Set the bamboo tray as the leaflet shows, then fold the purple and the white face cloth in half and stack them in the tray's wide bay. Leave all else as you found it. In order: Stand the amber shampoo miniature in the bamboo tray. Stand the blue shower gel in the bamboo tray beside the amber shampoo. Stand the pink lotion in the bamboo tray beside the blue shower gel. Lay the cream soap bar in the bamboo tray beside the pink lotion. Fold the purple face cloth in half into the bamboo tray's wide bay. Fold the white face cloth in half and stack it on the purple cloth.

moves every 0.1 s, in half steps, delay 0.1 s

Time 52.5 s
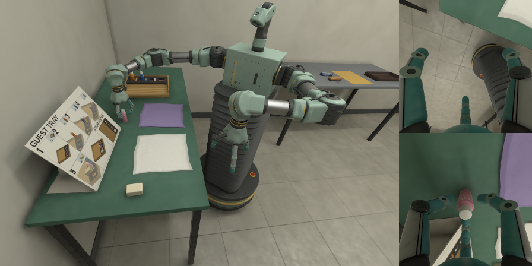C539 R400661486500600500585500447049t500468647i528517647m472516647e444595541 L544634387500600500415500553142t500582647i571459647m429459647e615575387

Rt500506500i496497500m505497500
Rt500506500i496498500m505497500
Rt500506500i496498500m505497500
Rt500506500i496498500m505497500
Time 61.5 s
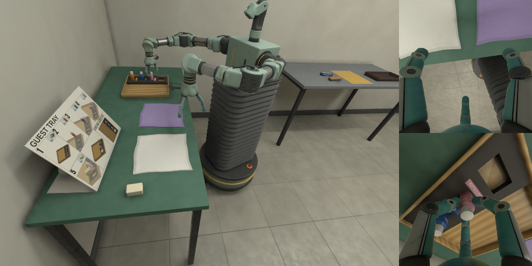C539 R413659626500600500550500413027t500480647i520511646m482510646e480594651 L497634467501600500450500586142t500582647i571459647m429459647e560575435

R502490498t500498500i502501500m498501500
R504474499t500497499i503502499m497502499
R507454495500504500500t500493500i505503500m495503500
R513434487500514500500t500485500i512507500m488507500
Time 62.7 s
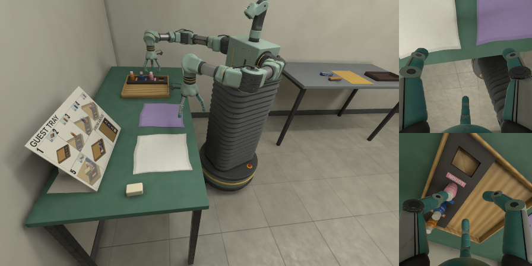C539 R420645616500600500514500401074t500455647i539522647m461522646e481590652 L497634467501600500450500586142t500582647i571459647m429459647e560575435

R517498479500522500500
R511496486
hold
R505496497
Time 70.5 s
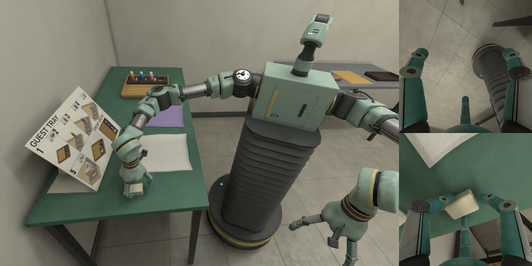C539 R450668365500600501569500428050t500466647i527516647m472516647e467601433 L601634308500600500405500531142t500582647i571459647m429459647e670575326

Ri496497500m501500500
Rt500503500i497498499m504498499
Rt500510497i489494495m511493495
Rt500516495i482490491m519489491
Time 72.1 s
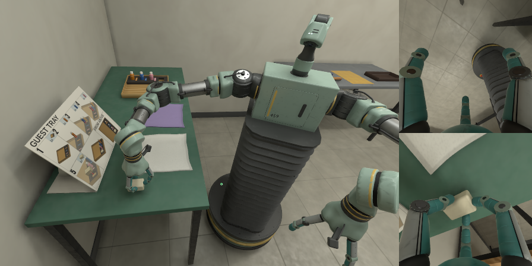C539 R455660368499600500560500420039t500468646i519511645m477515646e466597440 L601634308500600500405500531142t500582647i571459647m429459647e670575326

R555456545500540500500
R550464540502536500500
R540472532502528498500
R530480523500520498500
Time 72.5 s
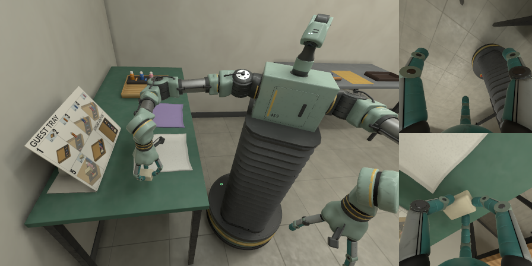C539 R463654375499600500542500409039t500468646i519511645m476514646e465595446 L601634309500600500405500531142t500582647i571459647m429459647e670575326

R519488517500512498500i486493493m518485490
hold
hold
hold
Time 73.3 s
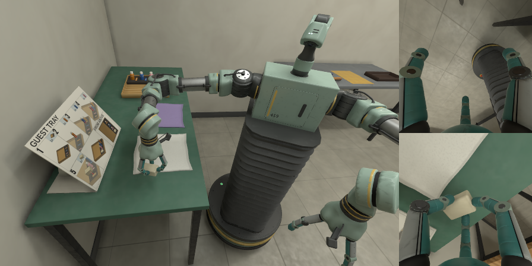C539 R464652381500600501533501406039t500468646i519511645m476514646e464594453 L598635309500600501406500533142t500582647i571459647m429459647e666575327

Ri486494494m518484490 B475478449
B473476445
B476478451
B484485465
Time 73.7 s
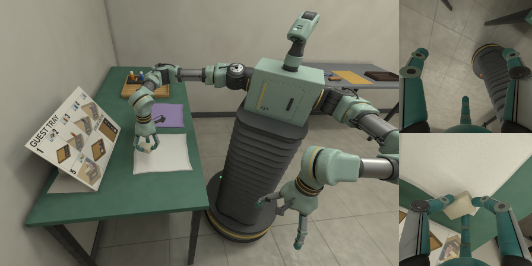C539 R451653419500600499519499402039t500467646i519511645m476514646e462594488 L572633328501600500412501547142t500582647i571459647m429459647e644575333

B492493482
B494493485
B489485471
B483477454
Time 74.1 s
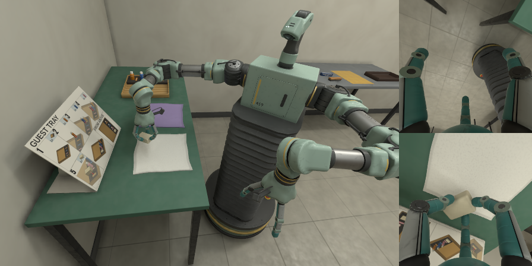C539 R448652430500600501513501401039t500467646i519511645m476514646e462595501 L564636332500600502415499552142t500582647i571459647m429459647e634575336

B479472445
Rt500517494i488494494m519484489 B479472447
B483478458
B491488477
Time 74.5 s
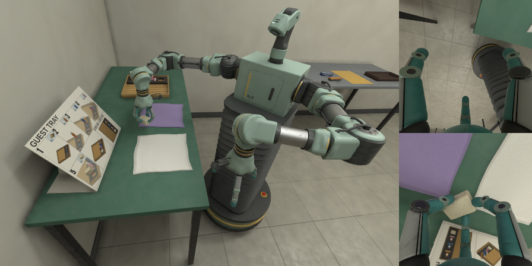C539 R439653472501600499498499400039t500467646i519511645m476514646e465594536 L538633357501600499424501564142t500582647i571459647m429459647e610575346

B496493486
R508492481 B495488478
B490478461
B486470448
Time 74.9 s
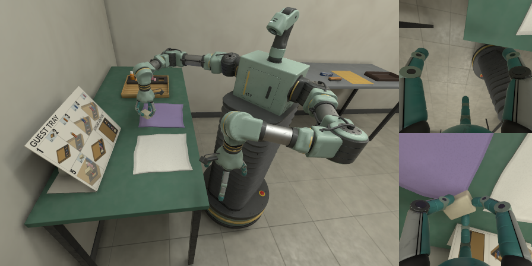C539 R438651483500600501491501400039t500468646i519511645m476514646e467594550 L530636361500600502428499569142t500582647i571459647m429459647e598575351

Ri489494495m519483489 B485467445
B487471452
B491481468
B496491484
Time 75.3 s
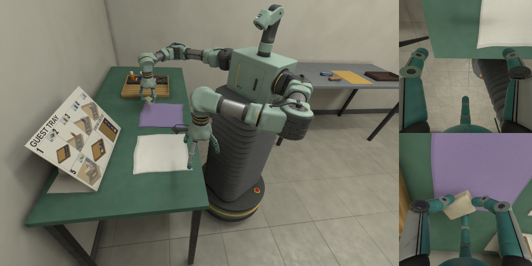C539 R434653522501600499477499403039t500467646i519511645m476514646e473594579 L508633390501600499439502579142t500582647i571459647m429459647e576575364

B497491484
B496481469
B493470453
Rt499517494i490495496 B492464445
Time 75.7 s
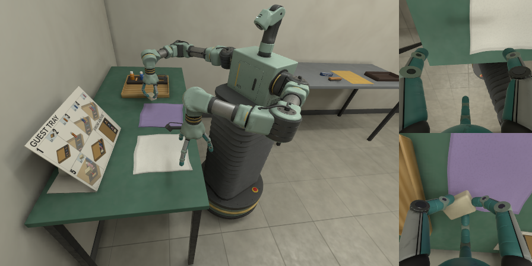C539 R435651537500600501469501405039t500467646i519511645m476514646e478594595 L498635398500600502445499583142t500582647i571459647m429459647e562575372

B492465449
B494474462
B497487480
B499491485
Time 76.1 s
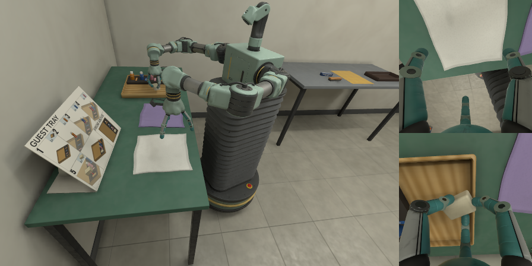C539 R436653570500600499458499409039t500467646i519511645m476514646e485594618 L482633426501600499455502589142t500582647i571459647m429459647e544575387

B500484475
B499472458
B498464446
B498463446
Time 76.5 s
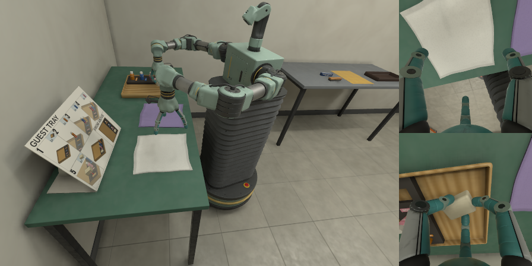C539 R439652591500600501449501414039t500468646i519511645m476514646e494594637 L470635442500600501465499594142t500582647i571459647m429459647e526575402

B499470457
B500483475
Rt499518493i491495496m519483488
hold
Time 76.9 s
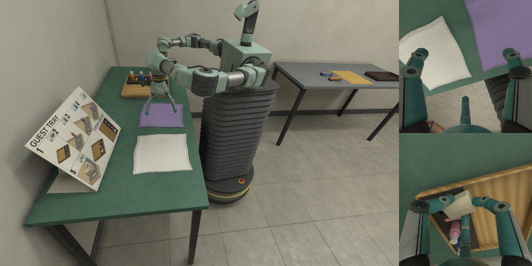C539 R443653613500600499442499419039t500468646i519511645m476514646e501594653 L461634463501600499473501596142t500582647i571459647m429459647e514575414

hold
Rt499517494m518483490
hold
hold
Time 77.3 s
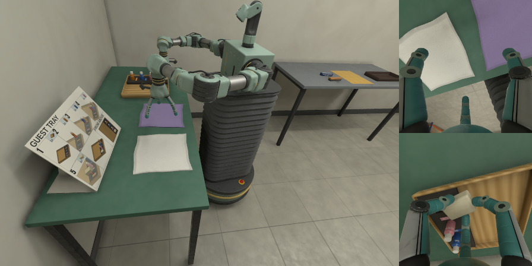C539 R443652611500600500442500419039t500468646i519511645m476514646e501594652 L461634460501600500473500596142t500582647i571459647m429459647e514575414

hold
Rt499518494i491496497m518482489
hold
hold
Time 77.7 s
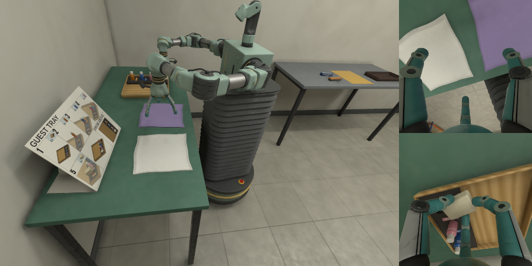C539 R443652611500600500442500419039t500468646i519511645m476514646e501594652 L461634461500600500473500596142t500582647i571459647m429459647e514575414

hold
hold
hold
R495498511500506500500
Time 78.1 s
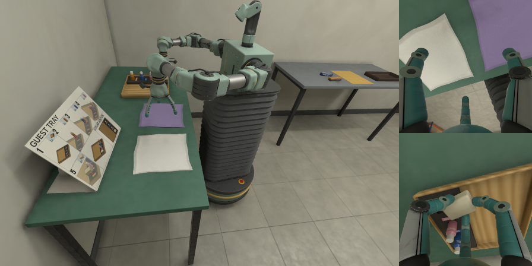C539 R443652612500600500442500419039t500468646i519511646m476514646e501594652 L461634461501600500473500596142t500582647i571459647m429459647e514575414

R486500526500514500500
R473506545500526500500
R464512560500532500500
R461516565502534502500
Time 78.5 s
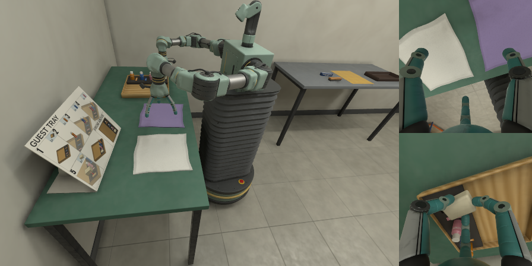C539 R439654617501600500434500425039t500468646i519511646m476514646e501595652 L461634461500600500473500596142t500582647i571459647m429459647e514575414

R466518560502532502500
R475520546502524502500
R485520529500516500500
R493514515
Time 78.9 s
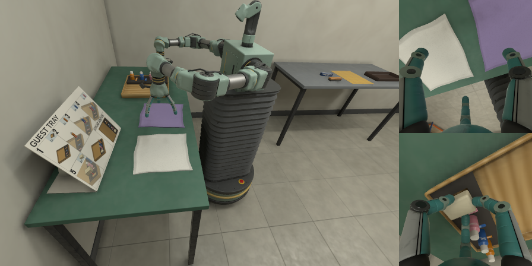C539 R434657626500600500423500436039t500468646i519511646m476514646e501596651 L461634461500600500473500596142t500582647i571459647m429459647e514575414

hold
R500502502502502500500
R502498500
hold
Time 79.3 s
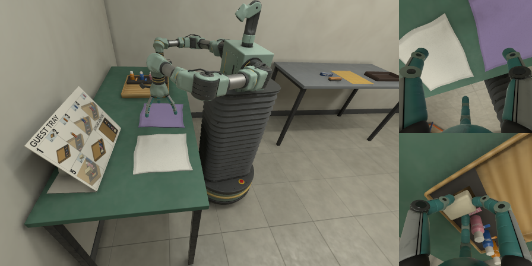C539 R434659627500600500422500437039t500468646i519511646m476514646e500597651 L461634461501600500473500596142t500582647i571459647m429459647e514575414

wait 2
R503500497500498502500
R504504493500496502500
R504508493
R504510493500496500500
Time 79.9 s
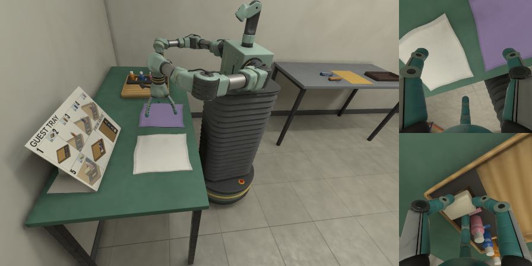C539 R434659626500600500423500436039t500468646i519511646m476514646e500597651 L461634461501600500473500596142t500582647i571459647m429459647e514575414

R503512495t499517494i492496497m517481489
R503512497
R502512498
R502512498
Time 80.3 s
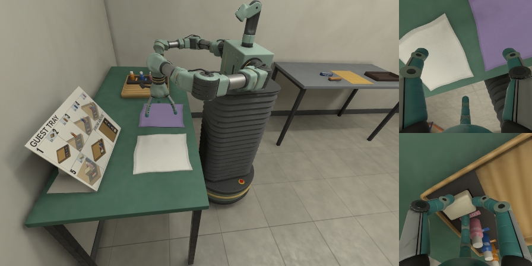C539 R434661626500600500424500435039t500468646i520511646m476514646e500598651 L461634461500600500473500596142t500582647i571459647m429459647e514575414

R502496498
hold
hold
hold
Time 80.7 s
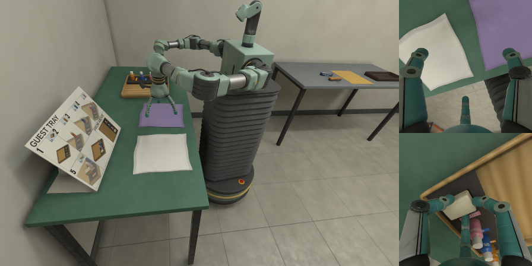C539 R434661626500600500424500435039t500468646i519511646m476514646e500598651 L461634461500600500473500596142t500582647i571459647m429459647e514575414

hold
hold
hold
R502498498
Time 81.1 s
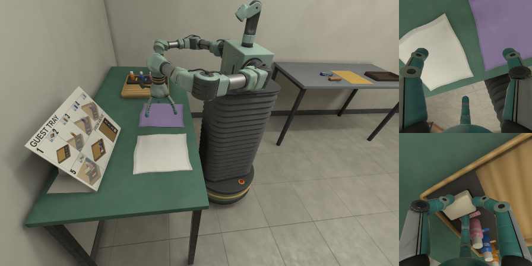C539 R434661626500600500424500435039t500468646i519511646m476514646e500598651 L461634461500600500473500596142t500582647i571459647m429459647e514575414

R502500498
R502504498
R502508498
R502512498
R502496498
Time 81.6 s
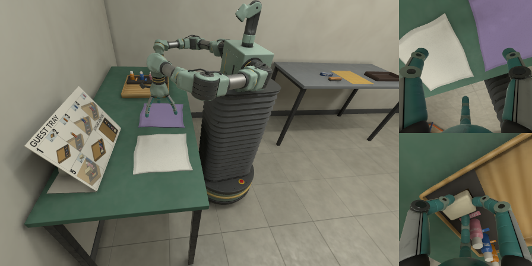C539 R434662626500600500424500435039t500468645i519511646m476514646e500598651 L461634461500600500473500596142t500582647i571459647m429459647e514575414

hold
hold
hold
hold
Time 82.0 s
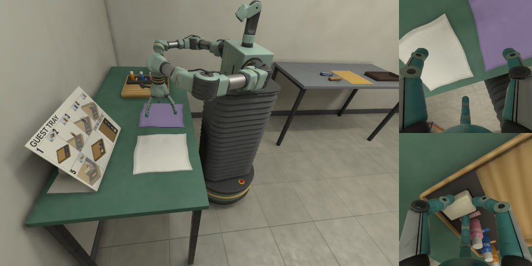C539 R434662626500600500424500435039t500468645i519511646m476514646e500598651 L461634461501600500473500596142t500582647i571459647m429459647e514575414

hold
hold
R502500500
hold
R502502500
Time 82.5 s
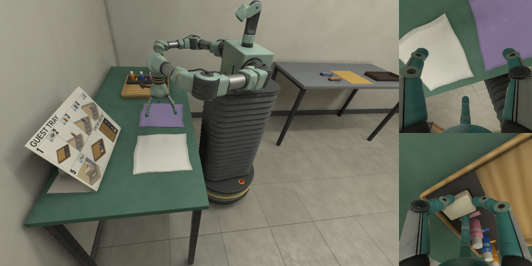C539 R434662626500600500424500435039t500468645i519511646m476514646e500598651 L461634461500600500473500596142t500582647i571459647m429459647e514575414

R502502498
hold
R502504498
hold
R504500499
R502500498
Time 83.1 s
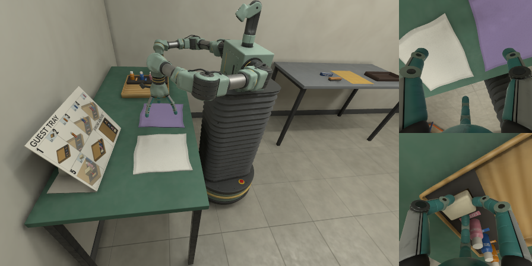C539 R433662626500600500424500435039t500468645i519511646m476514646e500598651 L461634461500600500473500596142t500582647i571459647m429459647e514575414

hold
R502498500498500502500
hold
hold
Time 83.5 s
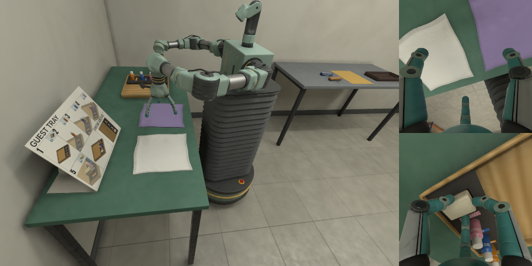C539 R433662626500600500424500435039t500468645i519511646m476514646e500598651 L461634461500600500473500596142t500582647i571459647m429459647e514575414

R504496501
R506496499
R502496498
R500500498
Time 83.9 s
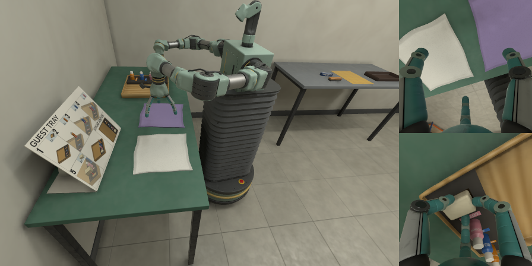C539 R434662626500600499424499435039t500468646i519511646m476514646e500598651 L461634461501600500473500596142t500582647i571459647m429459647e514575414

R500504498
R500506498
R502506498
R502506498
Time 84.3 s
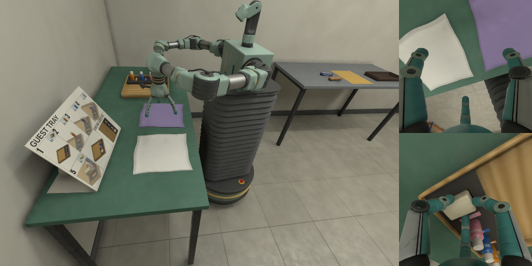C539 R433663626499600499424499435039t500468646i519511646m476514646e500598651 L461634461500600500473500596142t500582647i571459647m429459647e514575414

R502506498
R502506498
R502506498500500502500t499517494i493497497
R502506498
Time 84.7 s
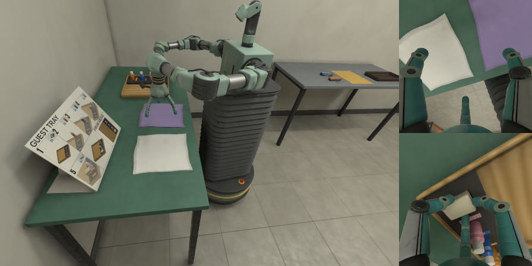C539 R433664626499600499424499435039t500468646i519511646m476514646e500599651 L461634461500600500473500596142t500582647i571459647m429459647e514575414

R502506498498498502500
R502506498
R502506498
R502508498500500502500t499516494
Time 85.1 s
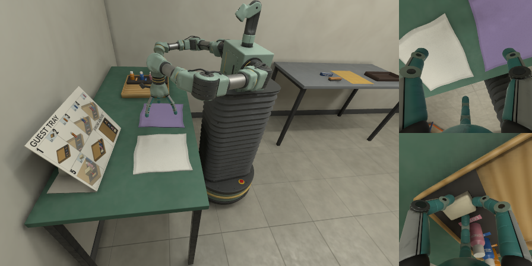C539 R433666626499600498424498435039t500468646i519511646m476514646e500599651 L461634461500600500473500596142t500582647i571459647m429459647e514575414

hold
R502510498
R502508498502500498500
R502506498505500495500
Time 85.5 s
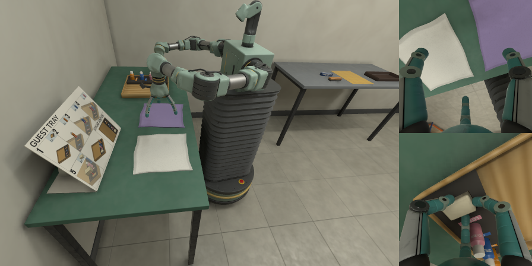C539 R433666626498600499424498435039t500468645i519512646m476514646e500600651 L461634461500600500473500596142t500582647i571459647m429459647e514575414

R502504498508498494500
R502504498508498492500
R502496498500500500500
hold
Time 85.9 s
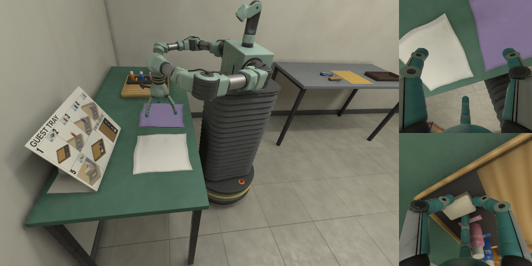C539 R433666626501600502425502434039t500467645i519511645m476513645e498600649 L461634461501600500473500596142t500582647i571459647m429459647e514575414

hold
hold
hold
Rt499516495m517484490 Lt500499500i499500500m501500500
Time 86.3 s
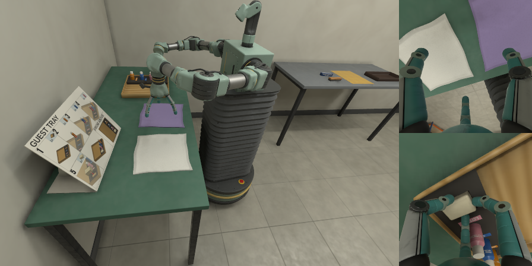C539 R433666626500600500424500435039t500467645i519511645m476513645e499600650 L461634461500600500473500596142t500582647i571459647m429459647e514575414

Rt500508498i497499499m508492496 Lt500491500i492505500m508505500
Rt500499500i501500500m500500501 L502496498t500488500i490506500m510506500
R502494500t500499500i501501500m499501500 L502494498t500489500i490506500m510506500
R502490500t500498500i502502500m498501500 Lt500492500i491505500m509505500
R502470500t500497500i503502500m497501500 L502498498t500494500i490506500m510506500
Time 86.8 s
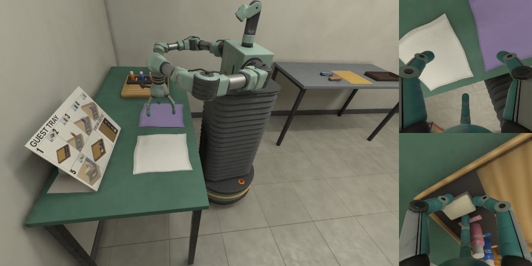C539 R433666626500600500424500435043t500465646i521512645m475515646e499600650 L461634461500600500473500596122t500569647i560466647m440466647e514575414

R502444498t500493500i510506500m492503500 L504500501t500495500i490505500m510505500
R502406492500496500500i511506501m493504500 L506502501500502500500t500495500i491505500m509505500
R502384482500490500500t500498501i509505501 L507502504500506500500t500493500i490506500m510506500
R501396461500478500500t500502501i505503501 L510504512500516500500t500492500i490506500m510506500
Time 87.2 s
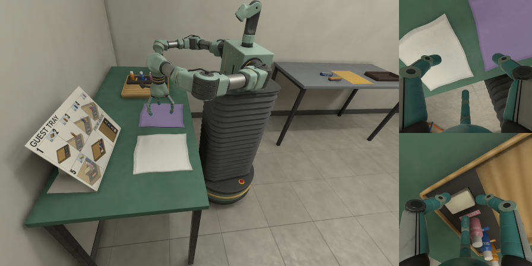C539 R433657625500600500425500434059t500459646i530517646m468518646e499595651 L461634461501600500473500596100t500562647i548472647m452472647e514575414

R502426439500464500500 L511506523500526500500t500492500i490506500m510506500
R500460420500454500500m499500501 L514508530500534500500t500492500i490506500m510506500
R499482412500450500500 L515508534500536500500t500492500i490506500m510506500
R498492409500448500500 L517508535502536500500t500492500i490506500m510506500
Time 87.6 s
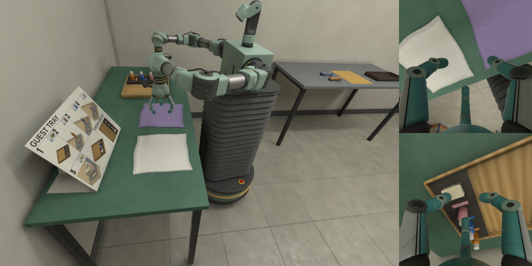C539 R433646616500600500438500421061t500461647i533519647m466519646e495593648 L463635464501600500486500599074t500551647i536479647m464479647e513575415

R498498407500446500500 L519508535502538500500t500489500i495503500m505503500
R498498407500446500500 L519508533502538500500t500488500i496502500m504502500
R498500407500446500500 L517508533500538500500t500488500
R500500408500446500500 L517508535500538500500t500493498i489506497m511506497
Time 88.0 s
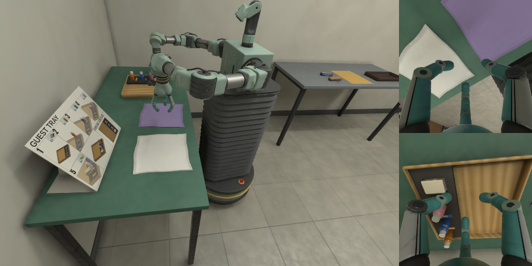C539 R432646602500600500463500407062t500461647i533519647m466519647e489594642 L465637470501600500507500600054t500538647i529483647m471483647e511575417

R500500410500446500500 L517508535500538500500t500497500i499500500m501501500
R498498409500446500500 L517508535500538500500t500498500
R500500410500448500500 L517508535500536500500
R498500407500448500500 L519508535500536500500i502499500
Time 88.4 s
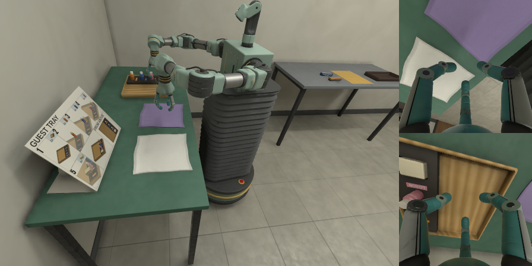C539 R431646588500600500492500400062t500461647i533519647m466519647e482594634 L467639475501600500527500596046t500533647i526484647m474485647e509575420

R498500407500448500500 L519508533502536500500m499499500
R498500407500446500500 L519508533502538500500
R500498410500446500500 L517510535502538500500
R500498410500446500500 L517510535500538500500
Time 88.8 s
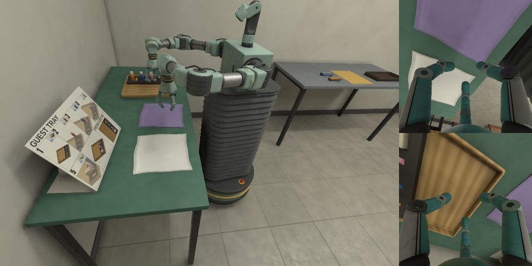C539 R430647574500600501521501402062t500461647i533519647m466519647e476594625 L470640481501600500546500589047t500532647i527484647m473484647e508575422

R500498410500446500500 L517508535500538500500
R498500409500446500500 L517508535500538502500
R498500407498448500500 L517508535500538502500
R498500407498448502500 L517508533500538500500
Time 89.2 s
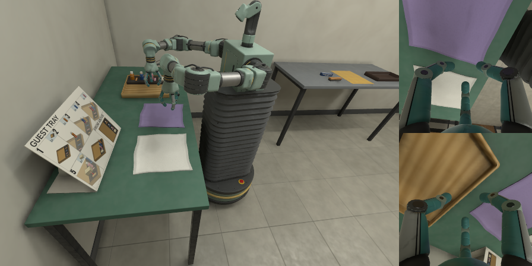C539 R430647560500600501548500412062t500461647i533519647m466519647e470593615 L472642487500600500563500577048t500532647i527484647m473484647e505575426

R500500408500448502500 L517508533502538500500
R500500410500446502500 L517508535502538500500
R498498409500446500500 L517508535502536500500
R498498409500446500500 L519508535500536500500
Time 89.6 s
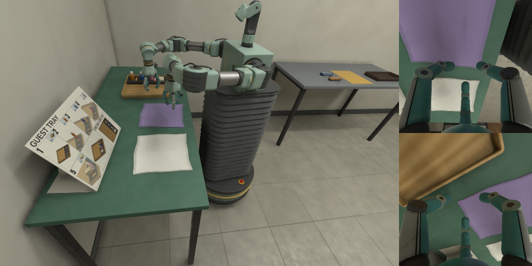C539 R429648546500600500571500430062t500461647i533519647m466519647e466592604 L474644492500600500578500563048t500532647i527484647m473484647e503575429

R498498409500446500500 L519508535500538500500e486508524
R500500410500446500500 L517508535500538500500e486508524
R500500410500448502500 L517510535500538500500e486510524
R500500408500448502500 L517508535500538500500
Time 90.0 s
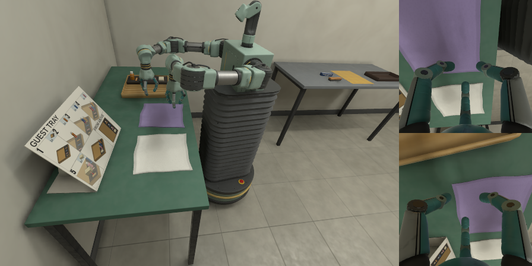C539 R428648531500600500589500454062t500461647i533519647m466519647e463590591 L477645497500600500589500546048t500532647i527484647m473484647e501576433

R500500410500448500500 L517508535500538500500
R498500409498446500500 L517508535500538500500
R499500412498448500500 L517508535500536500500
R499502416500450502500 L517510533500534500500
